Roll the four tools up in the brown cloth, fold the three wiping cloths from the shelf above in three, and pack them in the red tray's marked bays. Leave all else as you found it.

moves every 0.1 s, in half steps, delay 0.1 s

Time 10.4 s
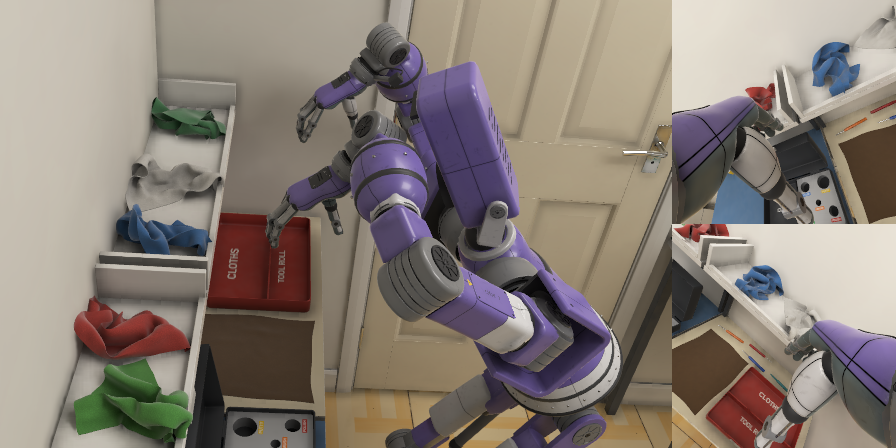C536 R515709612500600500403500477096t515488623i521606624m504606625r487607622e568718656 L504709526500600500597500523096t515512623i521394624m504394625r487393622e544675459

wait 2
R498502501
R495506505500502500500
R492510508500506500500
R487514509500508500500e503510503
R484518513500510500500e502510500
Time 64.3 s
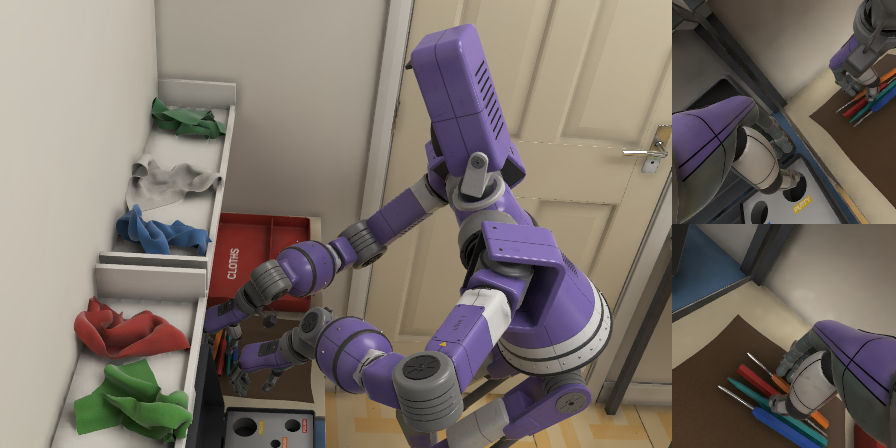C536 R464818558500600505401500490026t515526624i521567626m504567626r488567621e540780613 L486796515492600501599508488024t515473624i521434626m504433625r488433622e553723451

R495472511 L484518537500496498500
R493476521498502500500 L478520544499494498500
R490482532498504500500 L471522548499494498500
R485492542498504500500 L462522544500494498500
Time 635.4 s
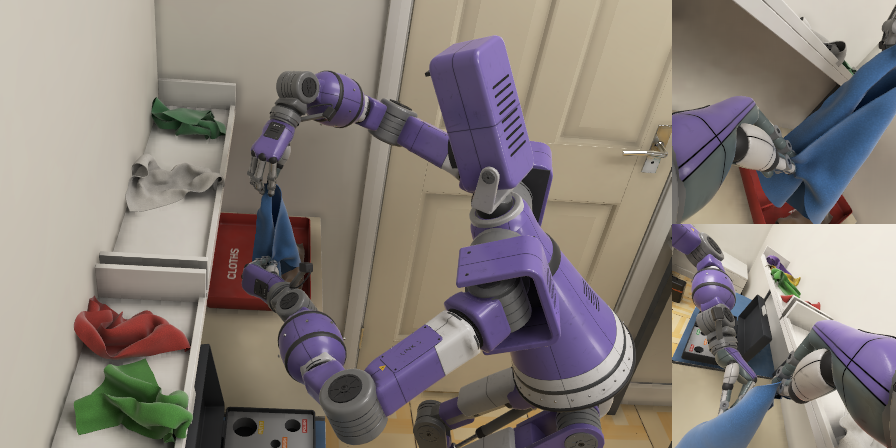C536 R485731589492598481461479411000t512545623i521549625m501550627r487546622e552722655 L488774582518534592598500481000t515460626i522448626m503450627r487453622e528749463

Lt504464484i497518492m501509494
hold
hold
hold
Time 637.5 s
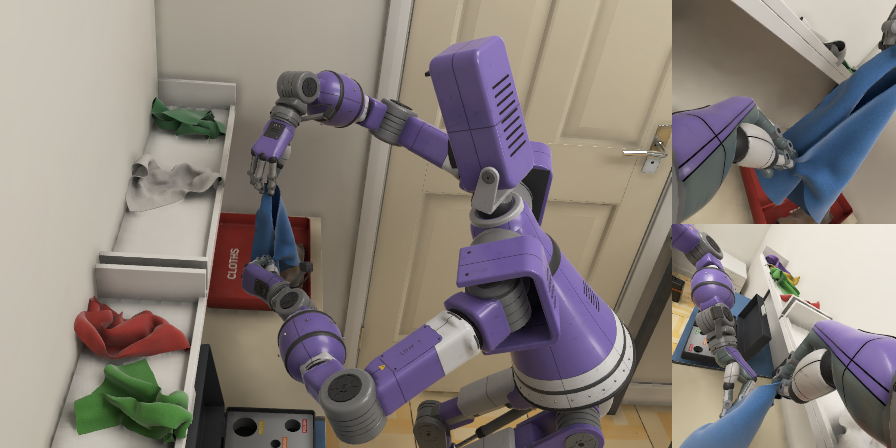C536 R485731590492598481459479411000t512545623i521549625m501550627r487546622e553722655 L488774582518535592598500481000t515454625i524448626m504451625r487453622e528748463

R500506523500514500500 L500488506489500501500
R499506529500516498500e522494520 L500484506489500503500
R500506531502518499500 L502484507486500505500
R500506533502520500500 L500484506484500504500
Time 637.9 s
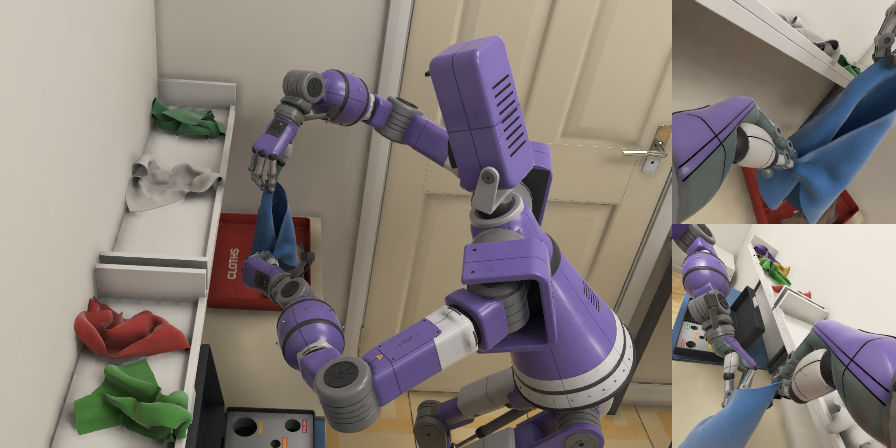C536 R485732595491598482451480415000t512545623i521549625m501550627r487546622e556722658 L488772583517542589598500481000t515454625i524448626m504451625r487453622e526742464

R500506531500520500500 L500484506484500504500
R500506533500518500500 L500484506486500505500
R500506533502518499500 L500484506487500503500
R500508533502518499500 L500484506485500502500
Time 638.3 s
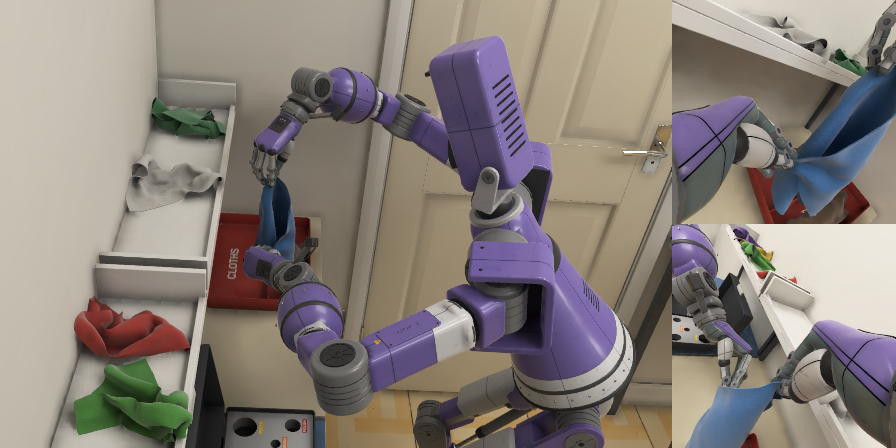C536 R485733602488598484440480423000t512545623i521549625m501550627r487546622e561722662 L488769584515551585598502481000t515453625i524448626m504451625r487453622e522735466

R500508533500520500500 L500484506484500504500
R502508533500520500500 L500484508484500504500t504472486
R502506533500520500500 L500484506484500504500e489458518
R500506531500518498500 L500484508486500505500e489456518
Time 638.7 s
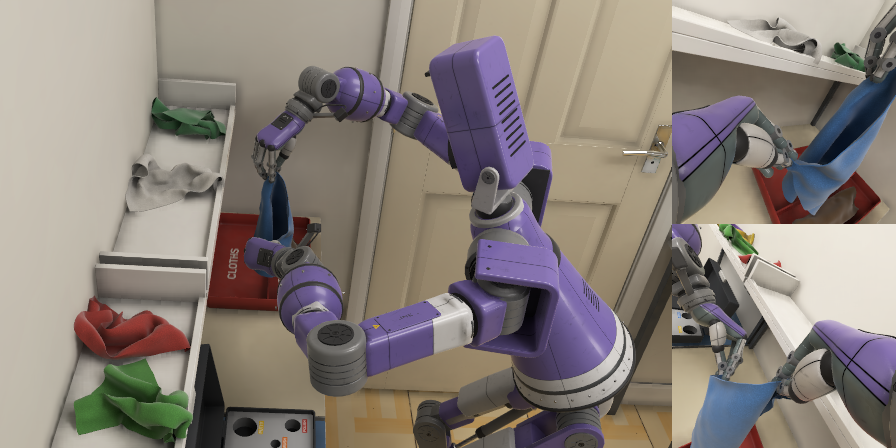C536 R485735609487598486429481432000t512545623i521549625m501549627r487546622e566722665 L488766585514560579598502481000t514451624i524448626m504449626r487453622e520727469

R498506531500518498500 L500484508486498505500
R500508533502518499500 L500488508485498502500
R500504533502520500500 L499484510484500504500
R500508531502520500500 L499486512486500505500
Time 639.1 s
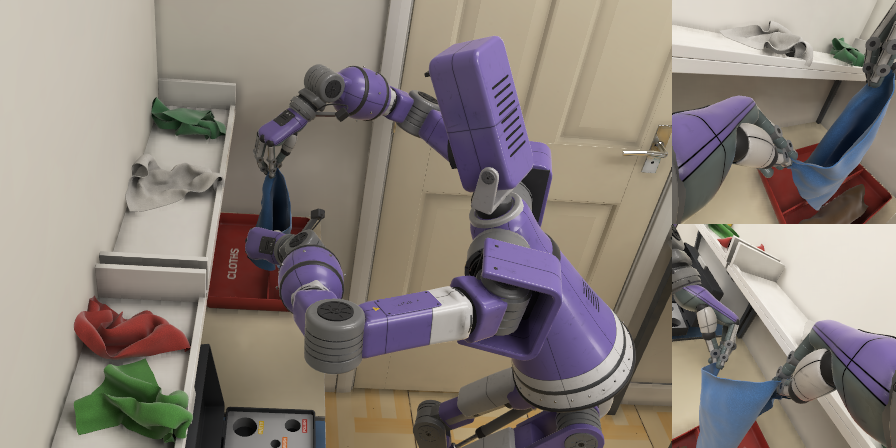C536 R485736615486598489421482441000t512545623i521549625m501549627r487546622e570722668 L488763586511568572598503482000t514450624i524448626m504449626r487453622e518719473

R500508531500518500500 L500486515486500505500
R500508531500518500500 L500488515486500505500
R500508533500520500500 L500490516486500505500
R500510533502520499500 L499490518486500505500
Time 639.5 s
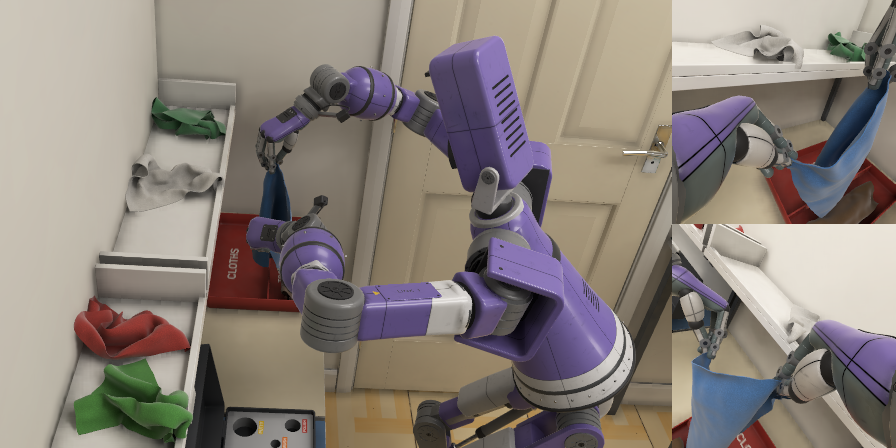C536 R485738622485598491414482453000t512545623i521549625m501549627r487546622e574722670 L487761589509575566598505481000t514450624i524448626m504449626r487453622e516713478

R500510531502518499500e518494509 L499490518486500505500
R500510531500518498500 L499490518486500505500e496468532
R500512531500518500500 L499490518486500507500e497468536
R500512531500520500500 L499488520486500507500
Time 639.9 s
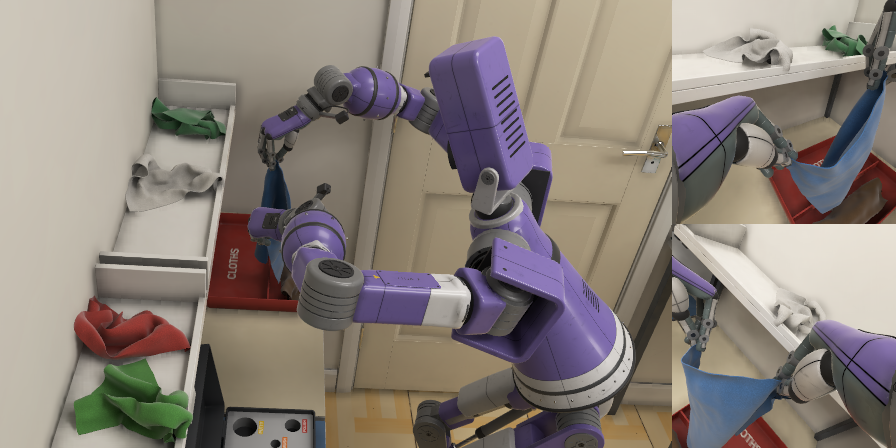C536 R485740629485599494408483464000t512545623i521549625m501549627r487546622e577722671 L487759592506581558598507480000t514450624i524448626m504449626r487453622e515708485

R500516531500520498500 L499492518486500505500
R500512531500518498500 L499488518488500505500
R500514531500518498500 L499490520488500505500
R500514531500518500500 L499490520486500505500
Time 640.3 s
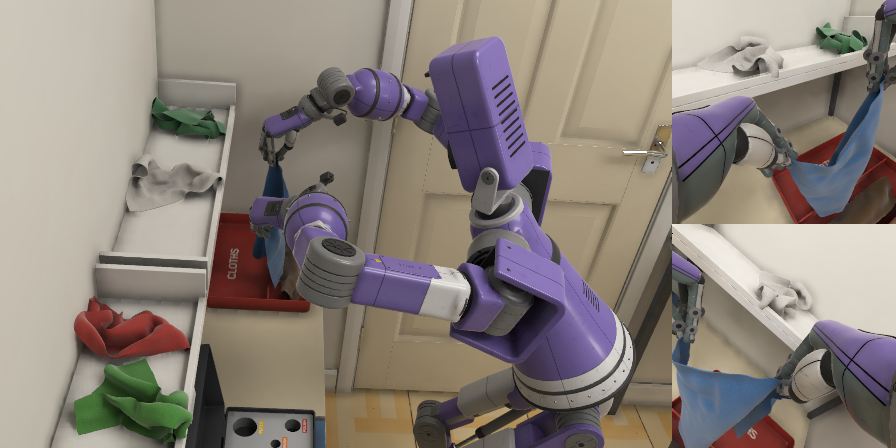C536 R486743635485599496404484477000t512545623i521550625m502549627r487546622e580722673 L487757596503586551598509480000t514450623i524448626m504449626r487453622e515702492

R500514533500520500500 L499492520486500505500
R500514531500520500500 L499492518486500507500
R498514531500520498500 L499490520488500507500
R498514531502518499500 L499490520488500505500e507474539
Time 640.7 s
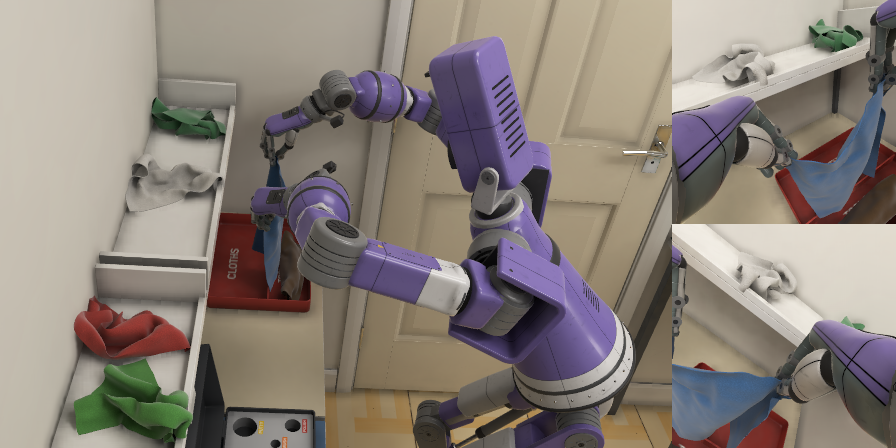C536 R486745641484599498402484490000t512545623i521550625m502549627r487546622e583723674 L487756600499591542597511479000t514450623i524448626m504449626r487453622e515698499

R500514533502518499500 L499490520486498505500e507476539
R500514531500518500500 L499490518486500505500e507480537
R500514531500520500500 L501492519486500505500t504474487
R500514531500520500500 L499492518488500507500
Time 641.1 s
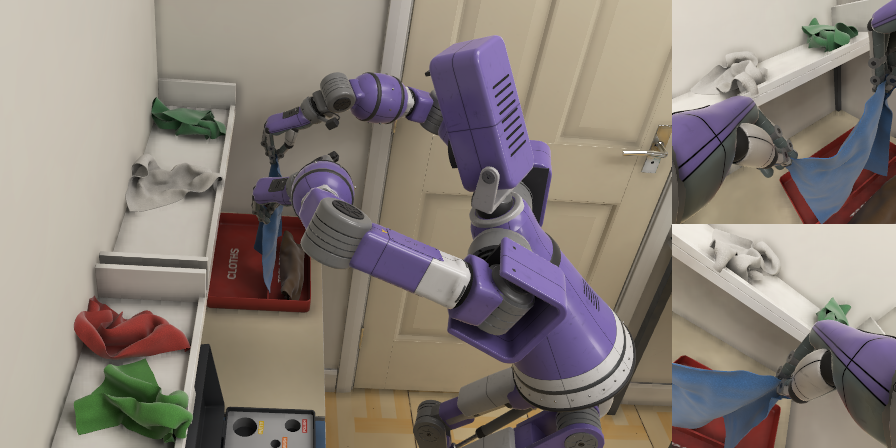C536 R485748648485599500401485503000t512545623i521550626m502549627r487546622e584723674 L486754603496594534597512478000t514450623i524448626m504449626r487453622e516694507

R501512529500518498500 L499490520488500505500
R499512527500516498500 L498492516488500505500
R498510522500514500500 L500494515491500504500
R500508516500510500500 L501496511493500504500
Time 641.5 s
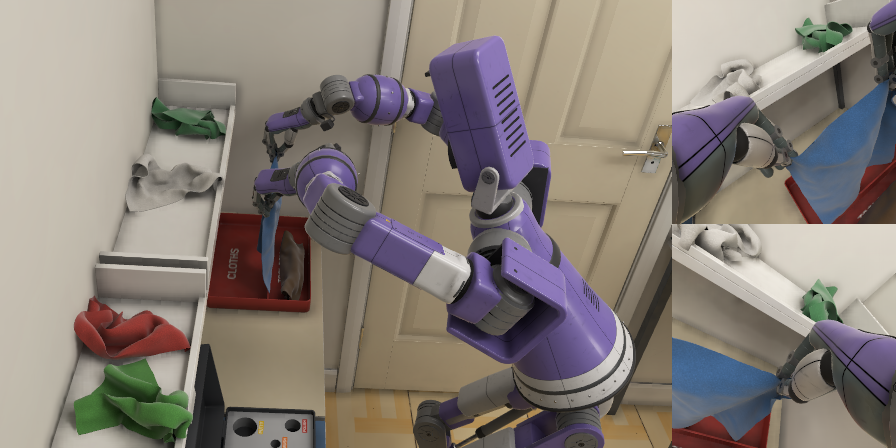C536 R485751654486599502402486515000t513545623i521550626m502549627r487546622e585724674 L486752607493596526596514477000t514450623i524448626m504449626r487453622e518692514

R501504513500506500500 L500496508495500503500
R500502506500504500500
hold
R500500500
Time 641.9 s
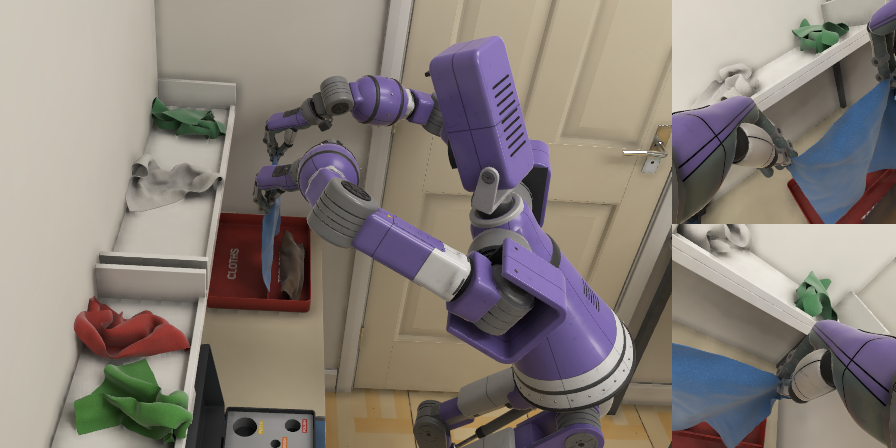C536 R486752656486599502403486519000t513545623i521550626m502549627r487546622e586724674 L486752608491597524596514476000t514450623i524448626m504450626r487453622e519691517

hold
hold
hold
hold
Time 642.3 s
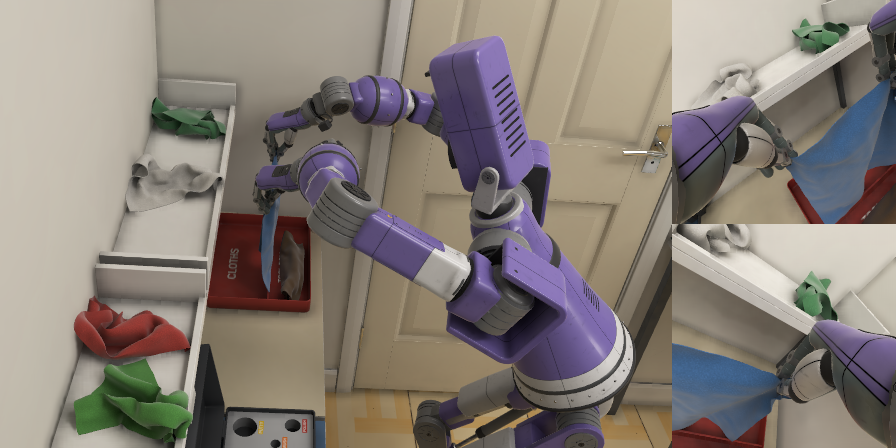C536 R486752656486599502403486519000t513545623i521550626m502549627r487546622e586724674 L486752608491597524596515476000t514450623i524448626m504450626r487453622e519691517

hold
hold
hold
hold
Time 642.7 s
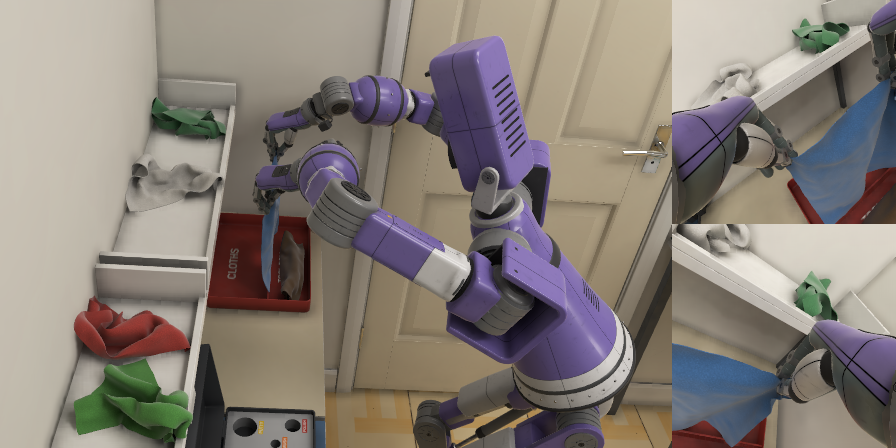C536 R486752656486599502403486519000t513545623i521550626m502549627r487546622e586724674 L486752608491597524596515476000t514450623i524448626m504450626r487453622e519691517

hold
R500500500502500500500 L500498500
R498500501503500503500 L498496501500500502500
R497498503503500503500 L498492501501500504500
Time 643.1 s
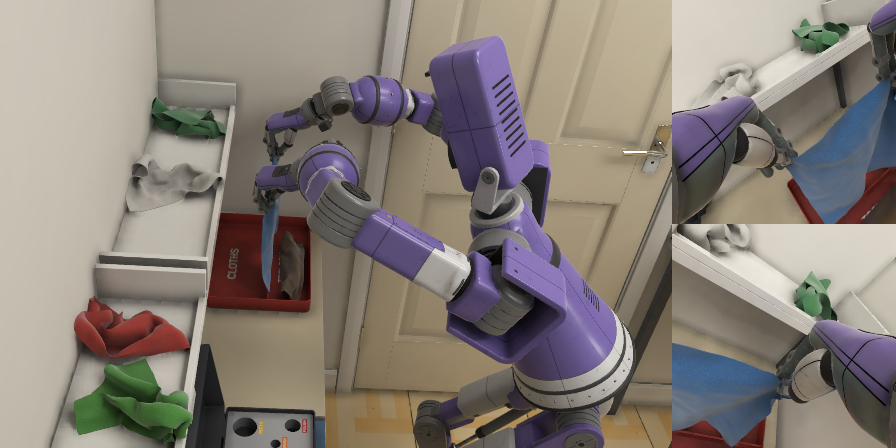C536 R486752656486599503403486519000t513545623i521550626m502549627r487546622e586724674 L486752608491597524596515476000t514450623i524448626m504450626r487453622e519691517

R497498503505502505500 L497492503500500506500
R495496503506502508500 L497492503502500509500
R495496503506500508500 L495490503502500509500
R495496503506500508500 L495490503502500509500
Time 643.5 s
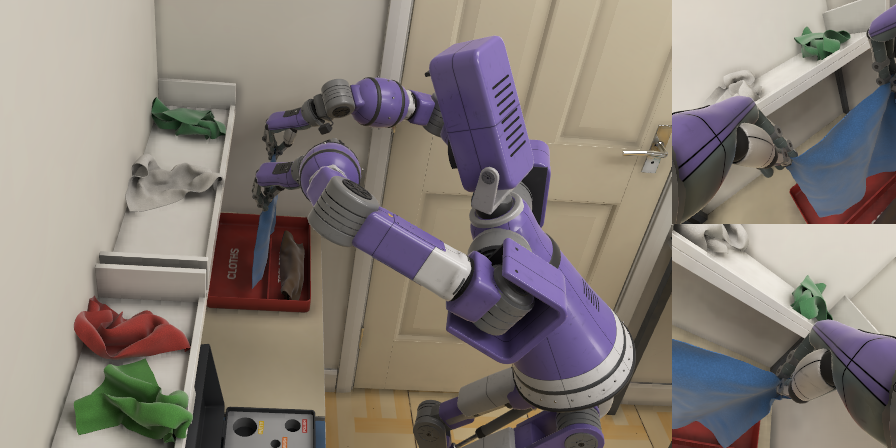C536 R484751657482598507404481519000t513545623i521550626m502549627r487546622e586724675 L485750609486596525595520477000t514450623i524448626m504449626r487453622e519690517

R495496503508502508500 L495490503502500509500
R495496503508502508500 L497492503502500509500e505490503
R493498502506500508500 L495492503502500509500
R493500502506500508500 L495496503501500511500
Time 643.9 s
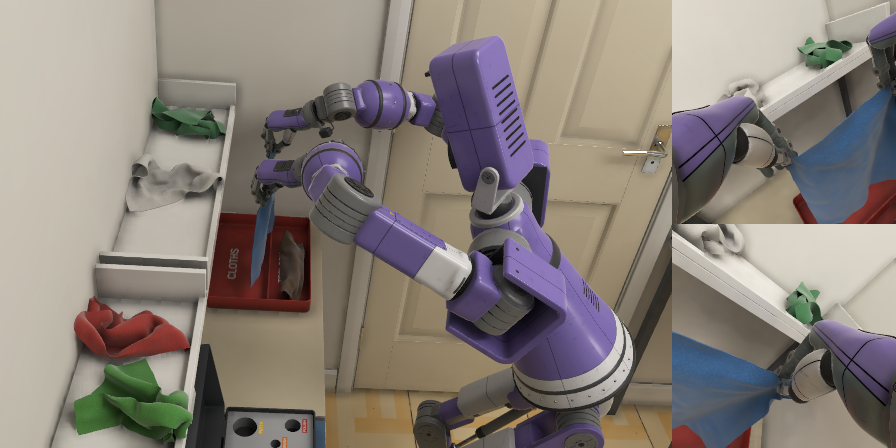C536 R483750658476596512405474518000t513545623i521550626m502549627r487546622e587725675 L484748609481595526594526477000t514450623i524448626m504449626r487453622e519689517

R493502502506502508500 L493500502502500509500
R493502502506502508500 L493502502502502509500
R493502502506502508500 L493502502504500509500
R493502502506502510500 L493502502503500511500
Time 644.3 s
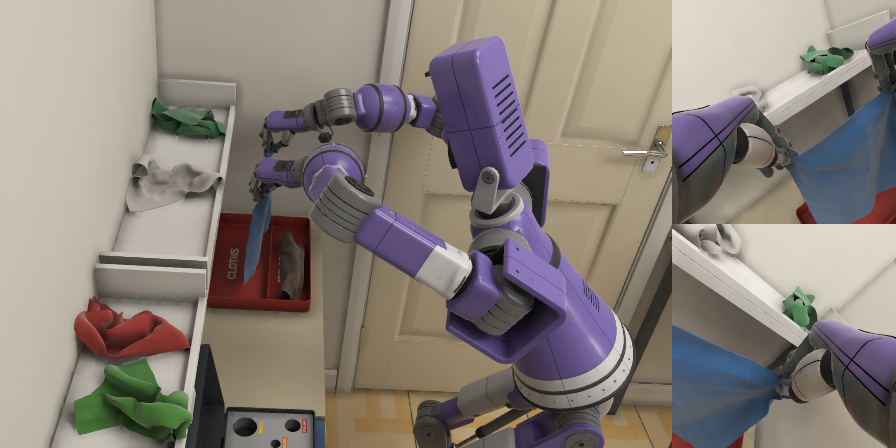C536 R482750659471594516407469518000t513545623i521550626m502549627r487546622e587726675 L482747610475593528592532477000t514450623i524448626m504449626r487453622e520689518

R493504502506502510500 L493504502501500511500
R493504502506502510500 L493504502502500509500
R491502502506502508500 L493504502502500509500
R491502502506502508500 L491504502502500509500
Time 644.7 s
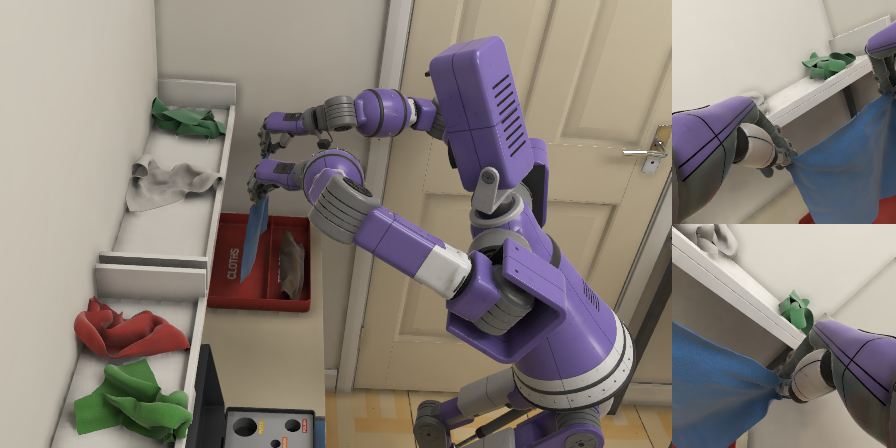C536 R480751659465591521409462517000t513545623i521550626m502549627r487546622e588727675 L481748610468590529590538478000t514450623i524448626m504450626r487453622e519690519

R493506502506502510500 L493506502502500509500e494516500
R495510503504500509500 L496508501504500509500
R497512503504500509500 L498512500504500509500e488528497
R500514502504502507500 L502516500502500509500
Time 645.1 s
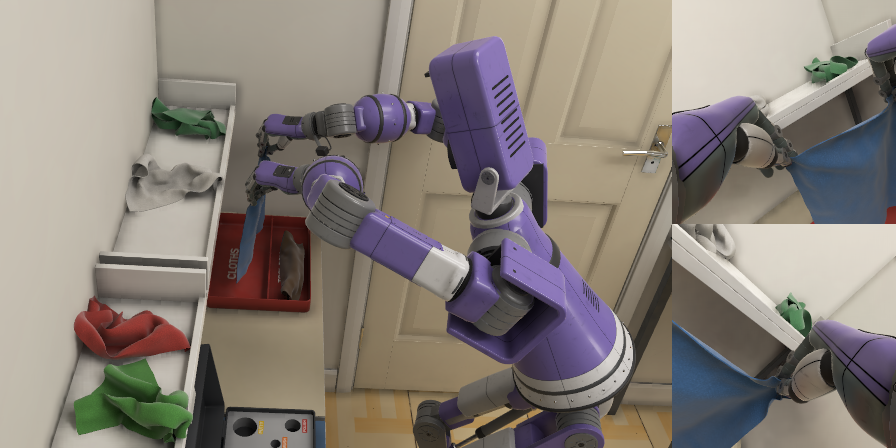C536 R478752660460588524412456516000t513545623i521550626m502549627r487546622e588728675 L479749611463587531587545479000t514450623i524448626m504449626r487453622e518693519

R502520500502502507500 L504520501500500506500
R504520499500500506500 L504518501500500506500
R506518500501500504500 L502516499501500504500
R504512499 L502512499
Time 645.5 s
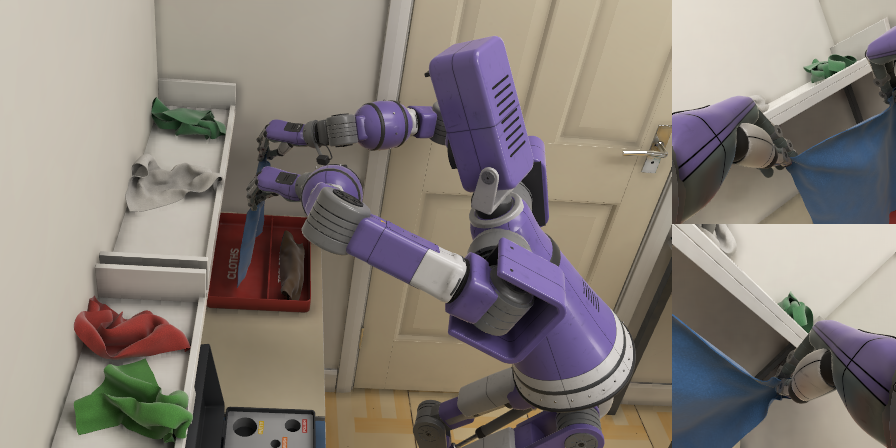C536 R479756660456586526414451516000t513545623i521550626m502549627r487546622e590730675 L480753611459585532585549479000t514450623i524448626m504449626r487453622e517697519

R502510500500500502500 L502510499500500502500
hold
hold
hold
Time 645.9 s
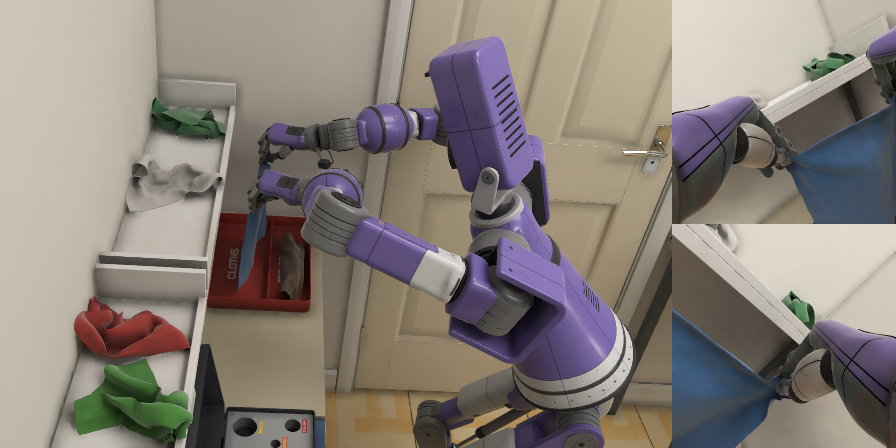C536 R479757660455586526415450516000t513545623i521550626m502549627r487546622e591731675 L480754611458585531584550479000t514450623i524448626m504449626r487453622e516698520

L500500500
hold
hold
hold
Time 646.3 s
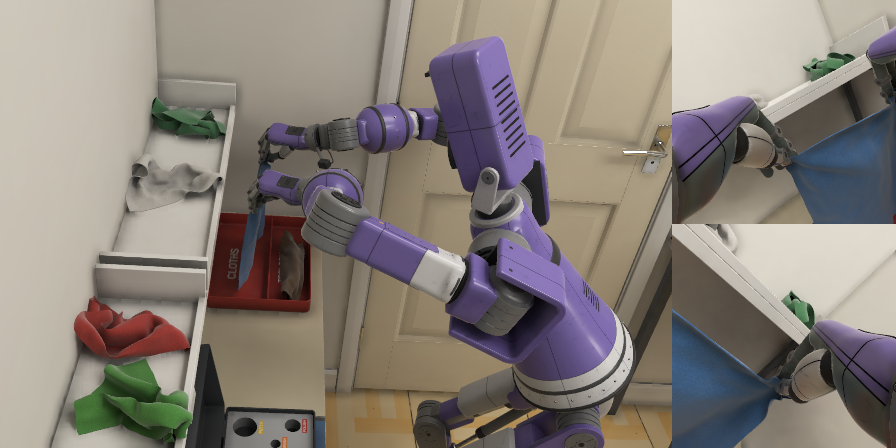C536 R479757660455586526415450516000t513545623i521550626m502549627r487546622e591731675 L480754611458585531584550479000t514450623i524448626m504449626r487453622e516698520

hold
R504500499 L504500501
R508502500 L508502500
R515504500 L514504502
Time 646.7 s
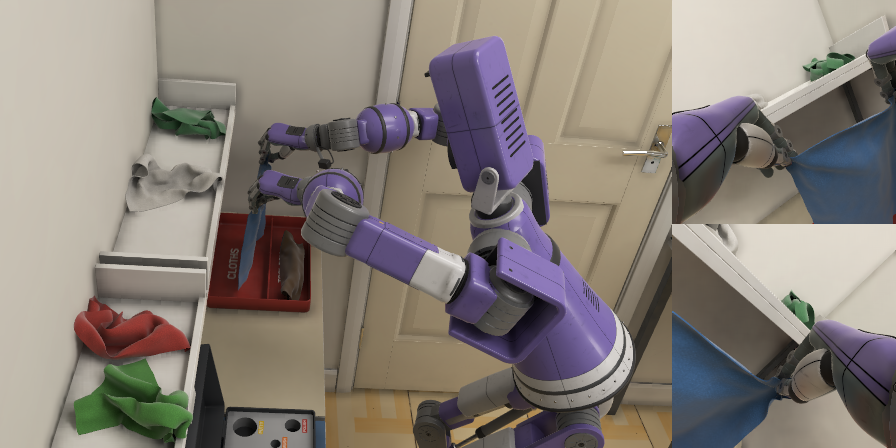C536 R480757660455586526415450516000t513545623i521550626m502549627r487546622e591731675 L481754611458585531584550479000t514450623i524448626m504449626r487453622e516698520

R518506501 L518506501502500500500
R522506502 L522506502
R523506500 L525506500e502496507
R525506500 L524506502
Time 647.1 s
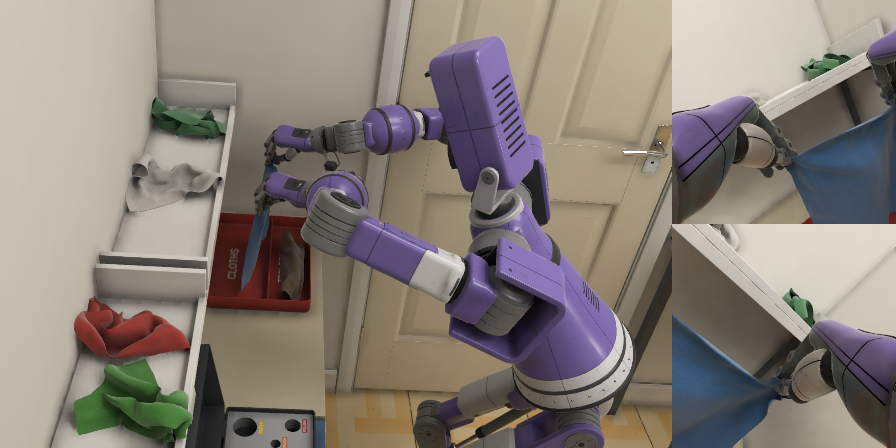C536 R483758660455586526415450516000t513545623i521550626m502549627r487546622e594730676 L484756611458585532584550480000t514450623i524448626m504449626r487453622e516699521

R525506500 L524506502
R526508503 L525508500
R523506500 L523508500
R513512499 L514512502
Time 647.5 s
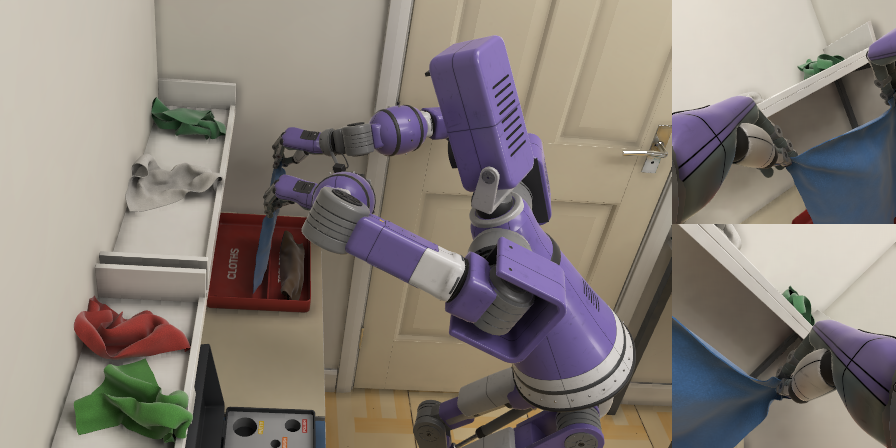C536 R489760660455586526415450516000t513545623i521550626m502549627r487546622e599729677 L489757611458585532584550480000t514450623i524448626m504449626r487453622e517699522

R500516500502500500500 L501516502
R489518501 L488518499
R482516499 L482516499e498506500
R478514498 L478512498e500504502
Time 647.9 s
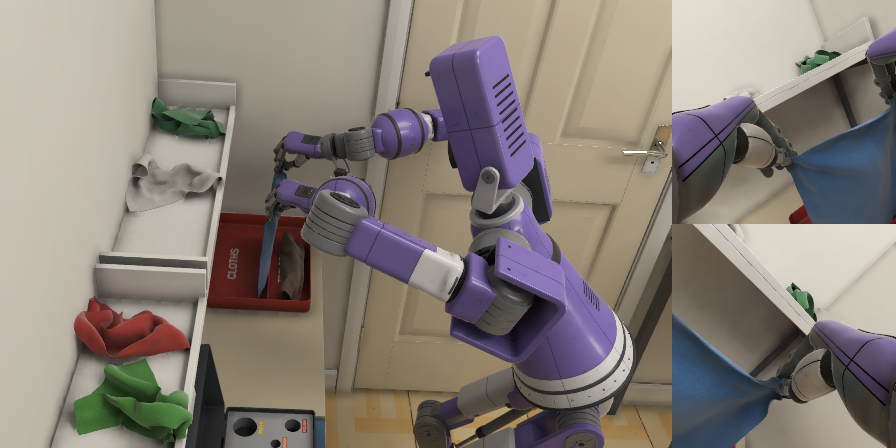C536 R488763660455585527415450516000t513545623i521550626m502549627r487546622e600730677 L489760611458585532584550480000t514450623i524448626m504449626r487453622e516701523

R478512498 L477512500
R477510500e478502496 L476512498
R475510500 L476512498
R476510498500500502500 L478510498
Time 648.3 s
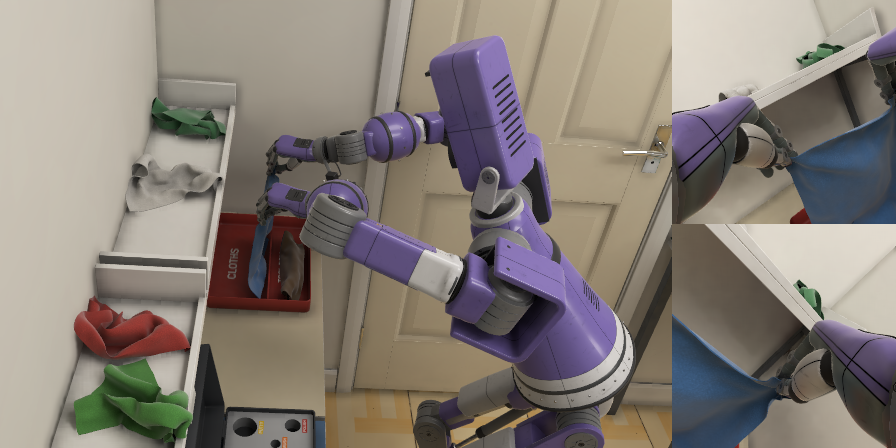C536 R484765660455585527415450516000t513545623i521550626m502549627r487546622e595732676 L485763611458585532584550480000t514450623i524448626m504449626r487453622e516702523

R478512498 L477512500e493522494
R480514499 L479512501e491528487
R479514501 L480514499e492530492
R480516499 L480516499
